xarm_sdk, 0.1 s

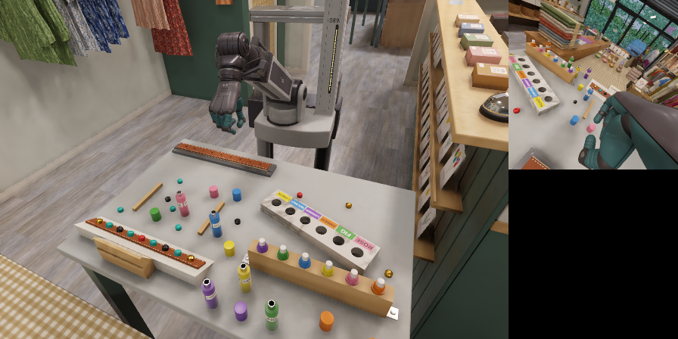R 591 7 167, 1 15 -99, 100 -4 0, 9, tips 17 27 104, 18 66 105, 6 36 87, -9 31 78, -18 32 70. Base. Camera 1221 309 581, -73 -29 -62, -34 94 -5
arm.set_servo_cartesian([590.8, 7.3, 166.7, 179.9, -8.4, 87.5])
arm.set_gripper_position(78)
arm.move_thumb(17.4, 27.3, 103.7)
arm.move_index(17.8, 65.8, 105.0)
arm.move_middle(6.2, 36.0, 87.0)
arm.move_ring(-8.9, 31.5, 78.0)
arm.move_little(-18.3, 32.2, 70.2)
base.move(0.0, 0.0, 0.0)

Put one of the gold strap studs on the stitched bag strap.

arm.set_servo_cartesian([613.9, 54.8, 152.9, 179.2, -6.4, 89.1])
arm.set_gripper_position(71)
arm.move_thumb(17.3, 28.7, 103.5)
arm.move_index(17.9, 66.3, 104.8)
arm.move_middle(6.1, 36.4, 87.7)
arm.move_ring(-8.9, 31.3, 77.3)
arm.move_little(-18.0, 32.0, 70.8)
base.move(0.0, 0.1, 0.0)
